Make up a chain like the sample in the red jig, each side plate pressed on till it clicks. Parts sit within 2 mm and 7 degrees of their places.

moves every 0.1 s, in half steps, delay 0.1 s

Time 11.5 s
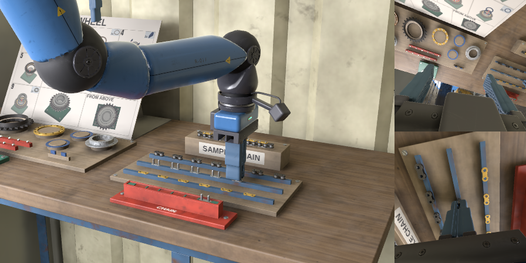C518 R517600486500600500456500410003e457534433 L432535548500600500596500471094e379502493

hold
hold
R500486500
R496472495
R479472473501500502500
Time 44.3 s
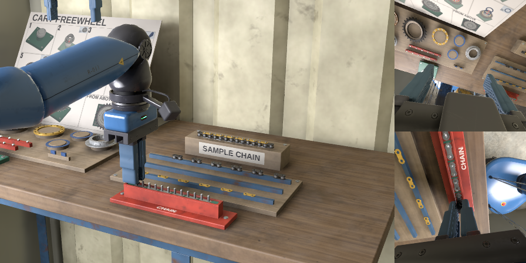C518 R471596472500600500455500410010e427542406 L432535548500600500596500471094e379502493

hold
hold
R500500500500500500510
R500500500500500500506
hold
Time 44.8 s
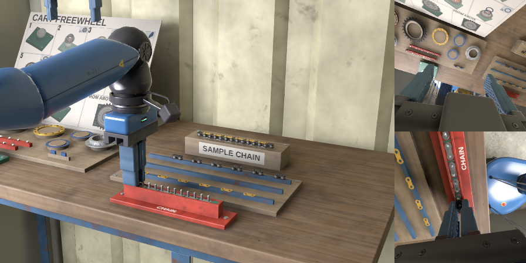C518 R471597472500600500455500410010e427542406 L432535547500600500596500471094e379502493

hold
hold
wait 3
R500486500
R501474504
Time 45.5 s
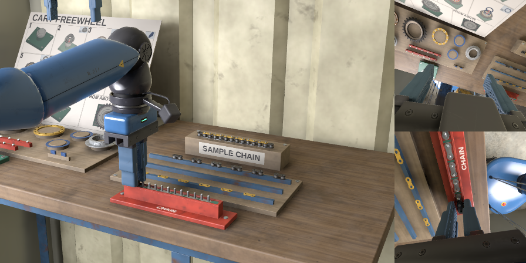C518 R471597472500600500455500410016e427542406 L432535547500600500596500471094e379502493

R511480530
R524492560
R535500582
R538504597
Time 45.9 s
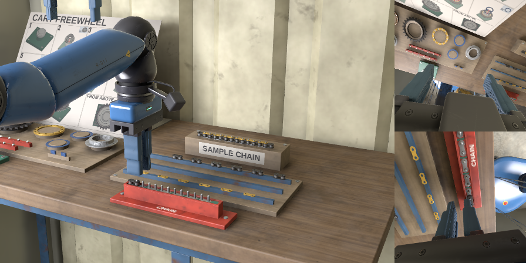C518 R474593479500600500456500410016e431542412 L432535547500600500596500471094e379502493

R539506601
R538508597
R535512590
R531512578
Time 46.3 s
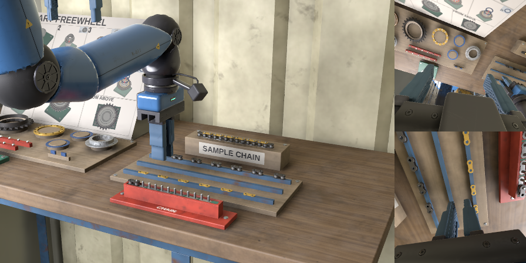C518 R483595501500600499456500410016e442538432 L432535548500600500596500471094e379502493

R521508552
R512506528
hold
R501500502
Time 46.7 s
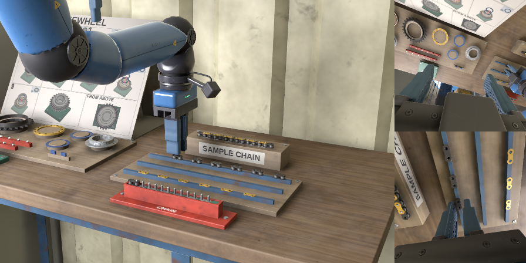C518 R488598513500600499455500410016e449532444 L432535548500600500596500471094e379502493

hold
hold
R500508500
R500518500500498500500
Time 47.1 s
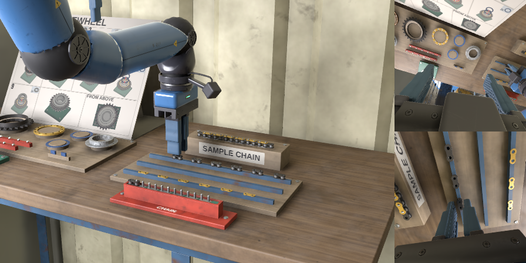C518 R489598513500600500455500410016e449532444 L432535547500600500596500471094e379502493

R500514500
R500506500
hold
hold
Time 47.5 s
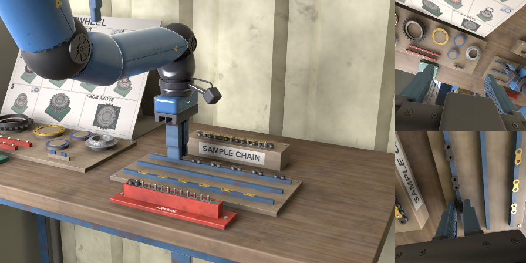C518 R489601513500600500456500410016e449532444 L432535548500600500596500471094e379502493

R499500498500500500491
hold
hold
R500498500
hold
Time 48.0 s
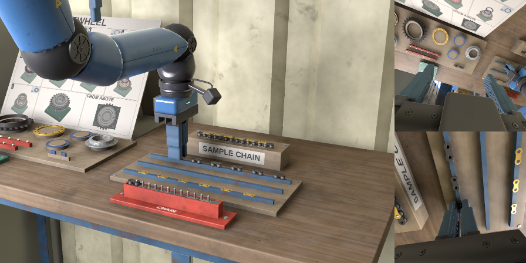C518 R489601513500600500456500410010e449532444 L432535548500600500596500471094e379502493

hold
R500500500500500500496
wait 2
R500486500
R498472494
R491472466
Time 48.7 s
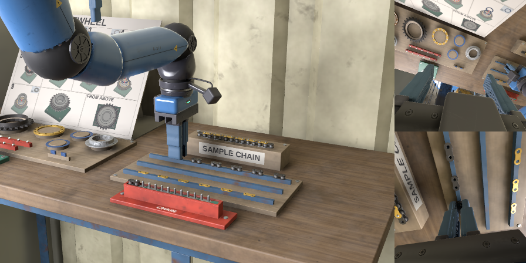C518 R489600513500600500456500410010e449532444 L432535548500600500596500471094e379502493

R484478434
R476484409
R474486396500502500500
R474490390
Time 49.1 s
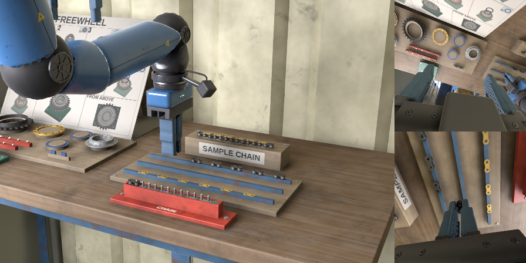C518 R485594501500600500456500410010e443538432 L432535548500600500596500471094e379502494

R474496393
R476502402
R480504414
R486506440
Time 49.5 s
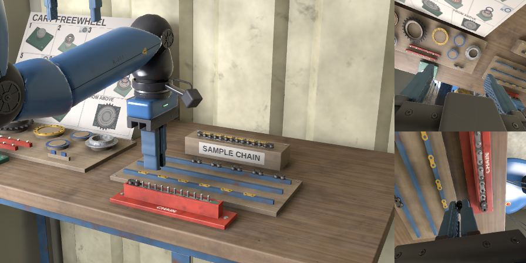C518 R479593478501600501456501410010e432542413 L432535547500600500596500471094e379502493

R491506469
R497502487
hold
hold
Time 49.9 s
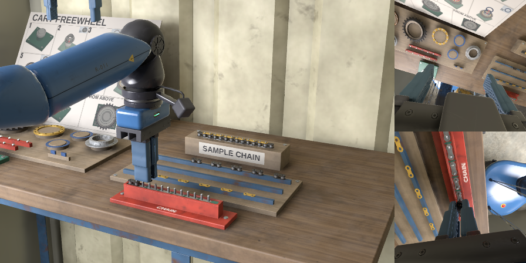C518 R477594469500600500456500410010e427542407 L432535547500600500596500471094e379502493

hold
hold
R497504500
R498508501
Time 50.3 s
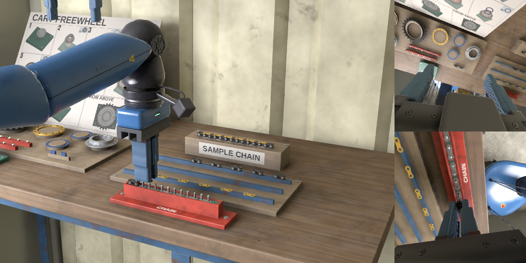C518 R477594469500600500456500410010e427542407 L432535548500600500596500471094e379502493

R500510500
R500510500
R500510500
R500508500
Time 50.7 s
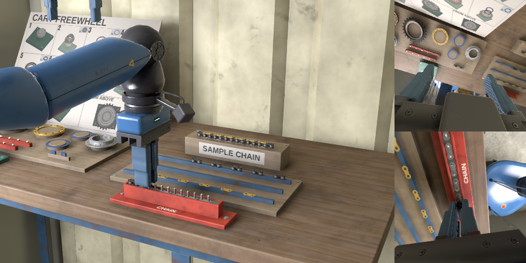C518 R477596469500600500456500410010e427542407 L432535548500600500596500471094e379502493

hold
hold
R499500498500500500510
R499500498500500500506
hold
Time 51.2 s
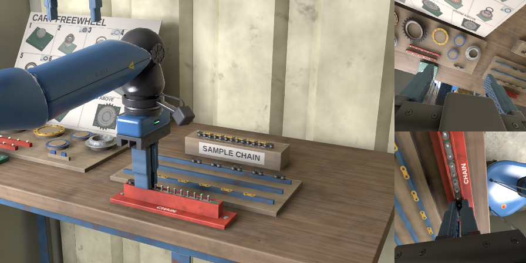C518 R477597469500600500456500410010e427542407 L432535547500600500596500471094e379502493

hold
hold
hold
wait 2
R500486500
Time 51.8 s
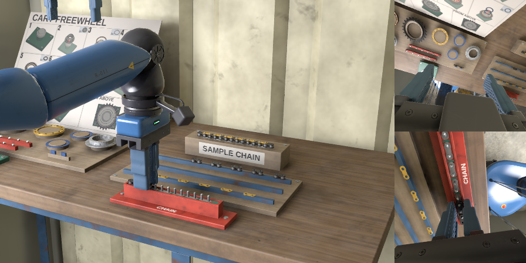C518 R477597469500600500456500410016e427542407 L432535547500600500596500471094e379502493

R504474505
R515480529
R530492558
R542498579
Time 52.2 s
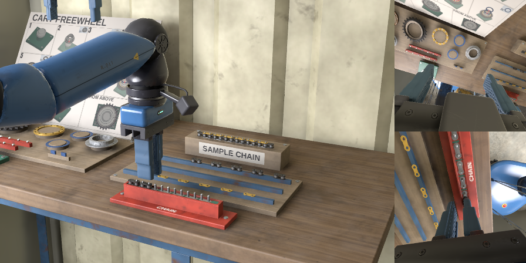C518 R479593474501600500456500410016e429542409 L432535547500600500596500471094e379502493

R549502591
R550508596
R549510594
R545510586
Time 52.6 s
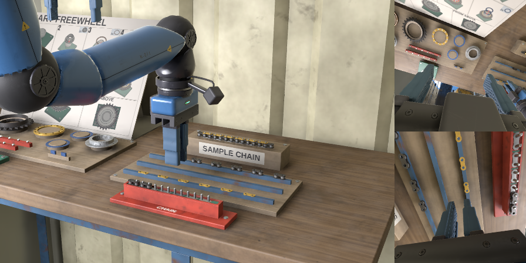C518 R490595494500600499456500410016e442539427 L432535548500600500596500471094e379502493

R538512574
R525510551
R514506527
R506502511
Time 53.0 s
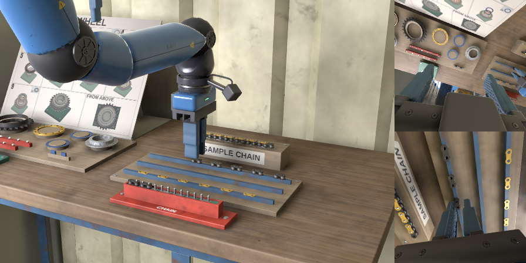C518 R498597508500600499456499410016e452532442 L432535548500600500596500471094e379502493

hold
L499498498
hold
R499502498
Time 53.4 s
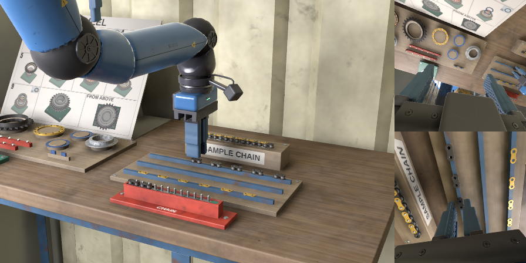C518 R498597508500600500456500410016e453532443 L432535547500600500596500471094e379502493

R499510498
R500516500
R500514500
R500506500
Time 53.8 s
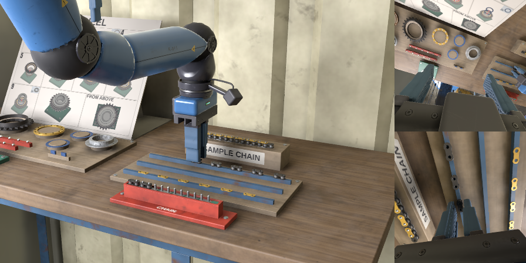C518 R498600508500600500456500410016e453532443 L432535548500600500596500471094e379502493

hold
hold
R500500500500498500491
hold
hold
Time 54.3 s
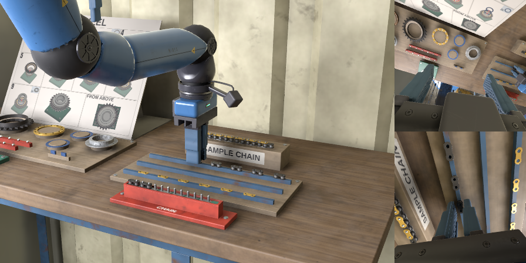C518 R498601508500600500456500410016e453532443 L432535547500600500596500471094e379502493

hold
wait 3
R499498498500500500496
hold
hold
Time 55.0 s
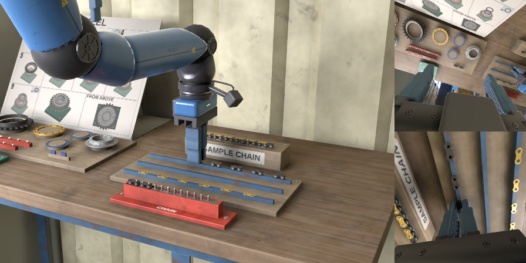C518 R498600508500600500456500410010e453532443 L432535548500600500596500471094e379502493

R500486500
R498474494
R490474467
R478478436
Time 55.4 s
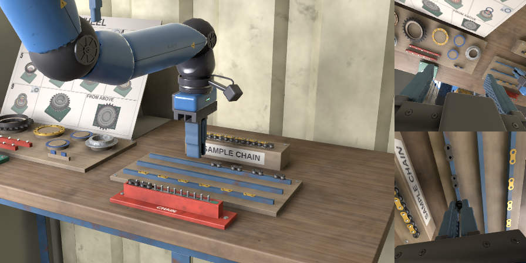C518 R498597507500600500456500410010e452532443 L432535548500600500596500471094e379502493

R469482415500502500500
R465486400
R464490396
R463494399
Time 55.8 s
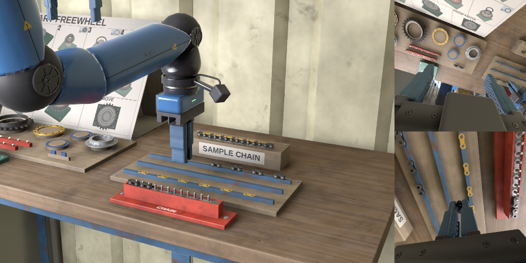C518 R491593488501600501456501410010e443539427 L432535547500600500596500471094e379502493

R466500405
R471504418
R479506445
R489504470
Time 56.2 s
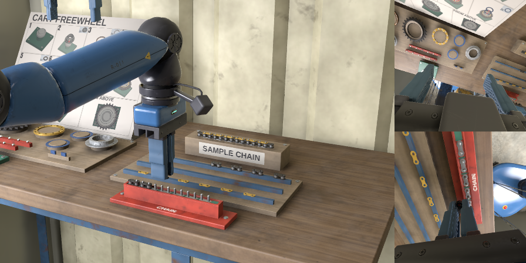C518 R484593469500600500456501410010e431542411 L432535547500600500596500471094e379502493

R496502488
hold
R500500500
hold
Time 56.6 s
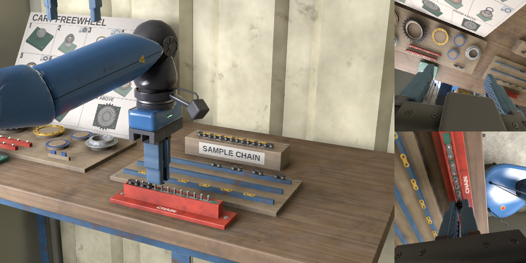C518 R483594467500600500456500410010e428542408 L432535548500600500596500471094e379502493

hold
R500502500
R502508499
R502510499
R500510500
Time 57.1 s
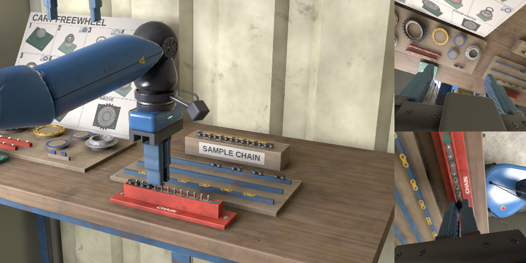C518 R483595466500600500456500410010e428542408 L432535547500600500596500471094e379502493

R500510500
R500508500
hold
hold
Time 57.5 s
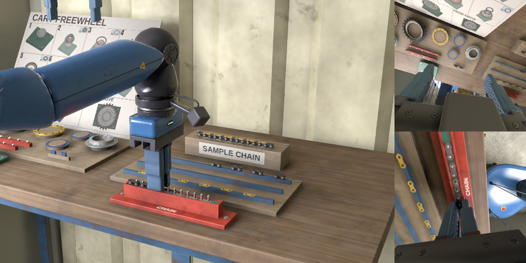C518 R483597466500600500456500410010e428542408 L432535548500600500596500471094e379502493

R499500498
hold
R500500500500500500510
R500500500500500500506
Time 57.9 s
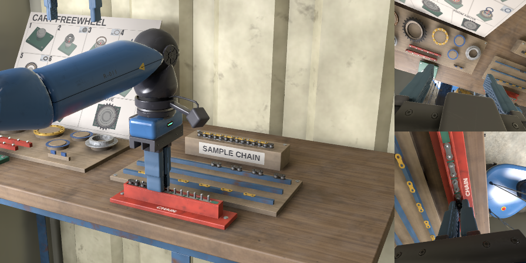C518 R483597466500600500456500410010e428542408 L432535547500600500596500471094e379502493

hold
hold
hold
hold
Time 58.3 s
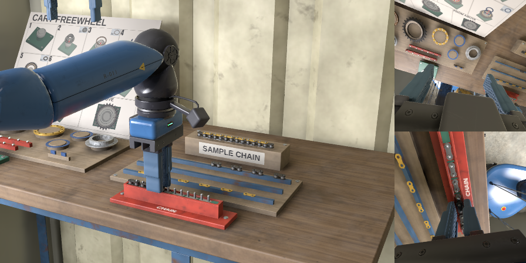C518 R483597466500600500456500410016e428542408 L432535547500600500596500471094e379502493

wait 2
R500486500
R504474505
R520478528
R536490555
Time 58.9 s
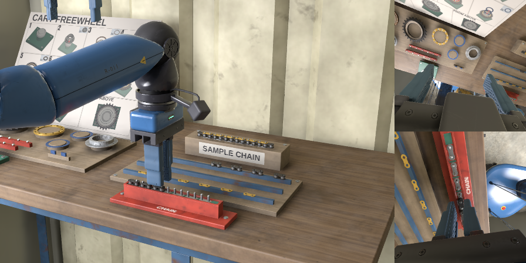C518 R484594468501600500456500410016e429542408 L432535547500600500596500471094e379502493

R550500576
R558504587
R559508591
R558510589
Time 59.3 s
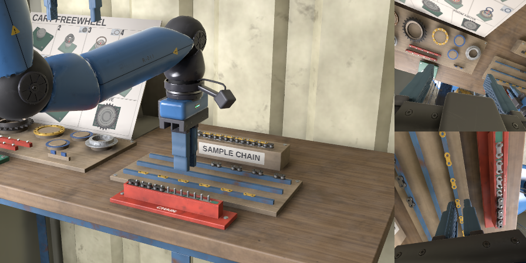C518 R495594485500600500456500410016e441540422 L432535548500600500596500471094e379502493

R553512580502502499500
R547512570
R533510548
R515506526
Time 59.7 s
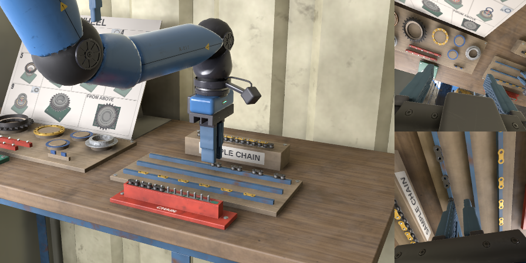C518 R507597501500600500455500411016e454533439 L432535548500600500596500471094e379502493

R505502509
hold
hold
hold
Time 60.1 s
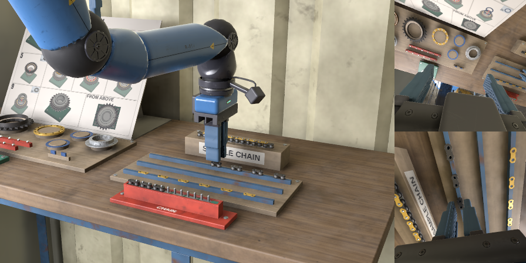C518 R508597504501600500455500411016e457531442 L432535547500600500596500471094e379502493

R500510500
R500518500
R500514500
R500506500
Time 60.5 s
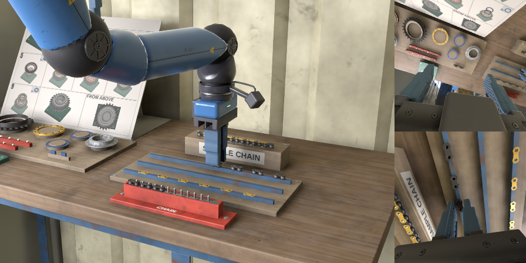C518 R508600503501600500455500411016e457531442 L432535548500600500596500471094e379502493

R500502500
hold
hold
R500500500500500500491
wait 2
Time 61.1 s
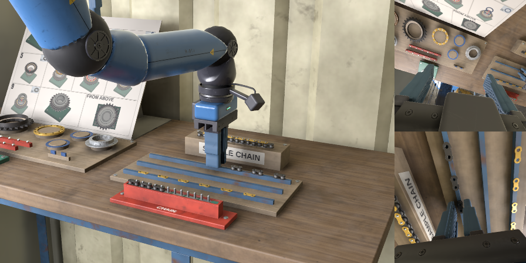C518 R508601504501600500455500411016e457530443 L432535547500600500596500471094e379502493

hold
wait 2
R499498498500500500496
hold
hold
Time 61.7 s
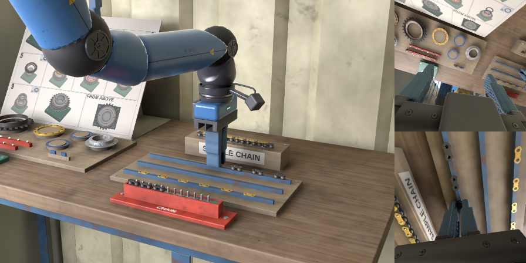C518 R508601503501600500455500411010e457530443 L432535547500600500596500471094e379502493

hold
R500486500
R498474494
R485474468
R471478441
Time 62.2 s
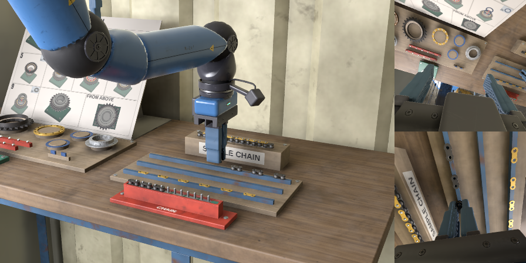C518 R508598503501600500455500411010e457531442 L432535548500600500596500471094e379502493

R461482419
R454484406
R453490402
R453496402498498501500
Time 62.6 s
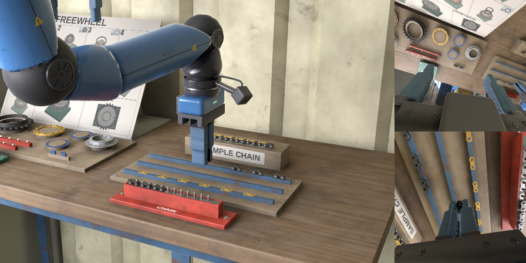C518 R500593487501600501455501411010e446538427 L432535548500600500596500471094e379502493

R456500409
R462504423
R473506447
R485504471
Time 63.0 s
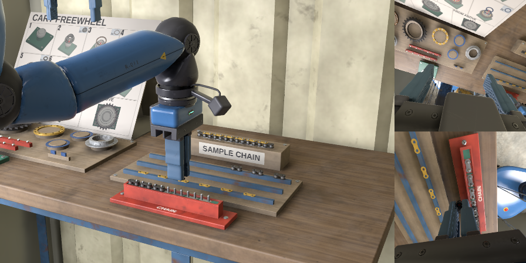C518 R490593468501600501456501410010e433542412 L432535547500600500596500471094e379502493

R496502488
R500502497
hold
hold
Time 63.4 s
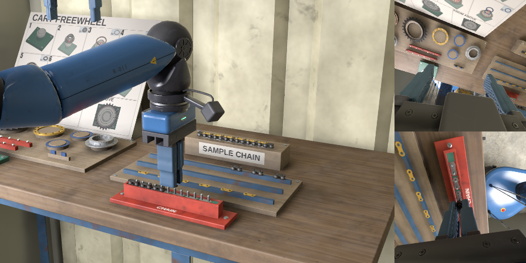C518 R488594464500600500456500410010e430542409 L432535547500600500596500471094e379502493

hold
R499502498
R500506500
R500510500
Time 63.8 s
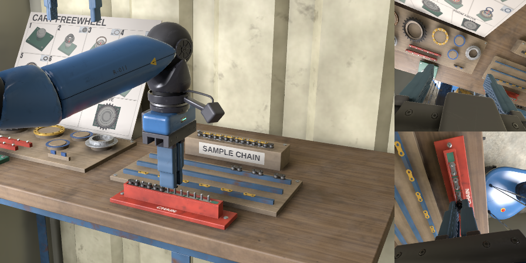C518 R488594464500600500456500410010e430542409 L432535547500600500596500471094e379502493

R500510500
R500510500
R499508498
hold
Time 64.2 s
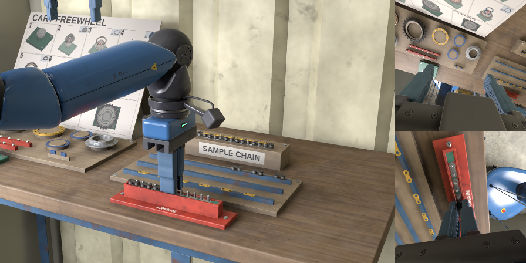C518 R488597464500600500456500410010e430542409 L432535548500600500596500471094e379502493

R500500500
hold
R500500500
R500500500500500500510
R500500500500500500506
hold
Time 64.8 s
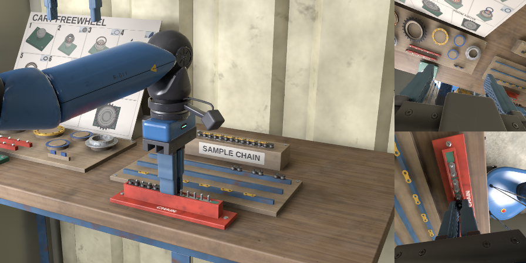C518 R488597464500600500456500410010e430542409 L432535548500600500596500471094e379502493

hold
hold
hold
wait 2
R499486498
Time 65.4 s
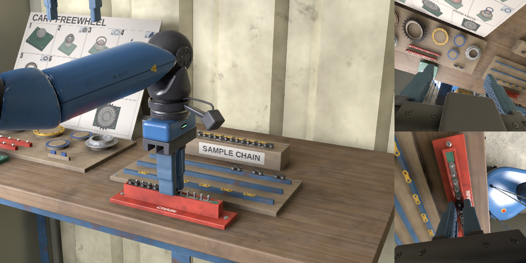C518 R488597464500600500456500410016e430542409 L432535547500600500596500471094e379502493

R502474503
R521480527
R542492553
R559500571
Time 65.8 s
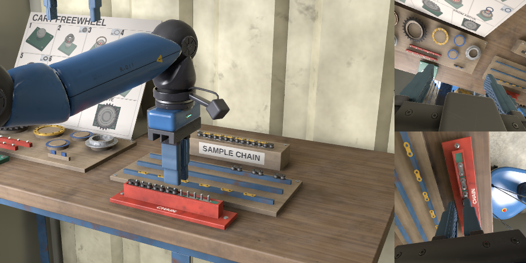C518 R492593468501600500456500410016e432542412 L432535547500600500596500471094e379502493

R569504581
R570506585
R569508583
R564510577
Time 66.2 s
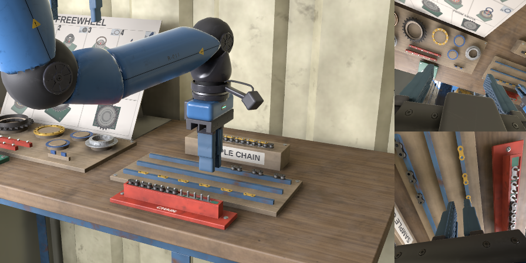C518 R507595485500600500456500410016e448538427 L432535548500600500596500471094e379502493

R555512566502502499500
R536510545
R520506525
hold
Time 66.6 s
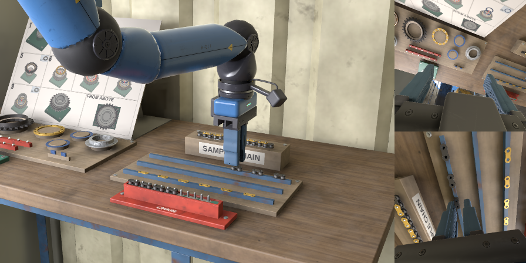C518 R517597498500600500455500411016e461530441 L432535548500600500596500471094e379502493

R501500502
hold
hold
R499510498500498500500
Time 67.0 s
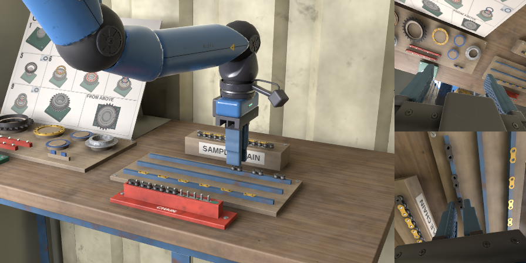C518 R518598499500600500455500411016e462529442 L432535547500600500596500471094e379502493

R502518499
R502514499500498500500
R500506500
hold
